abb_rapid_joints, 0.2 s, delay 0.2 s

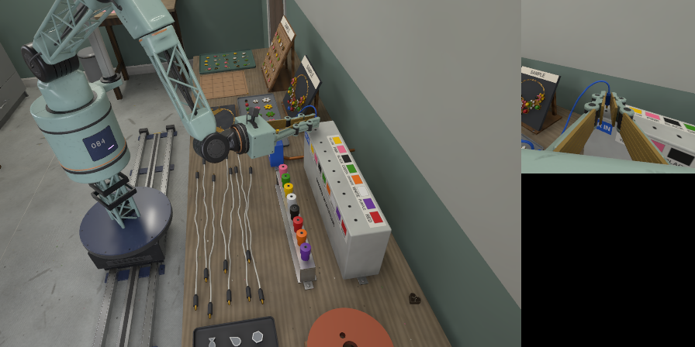R joints -3 56 102 112 74 20, 940 347 230, 39 91 -12, 92 -39 0, 11. Torso joints 140. Camera 1434 -450 844, -51 55 -66, 77 63 -7
MoveAbsJ [-2.8,56.2,102.1,111.7,74.2,20.1], vmax, fine, tool0;
g_MoveTo 11.1;
Set_torso [139.6];

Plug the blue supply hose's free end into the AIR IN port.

MoveAbsJ [-2.9,56.4,102.1,111.7,74.1,20.4], vmax, fine, tool0;
g_MoveTo 0.4;
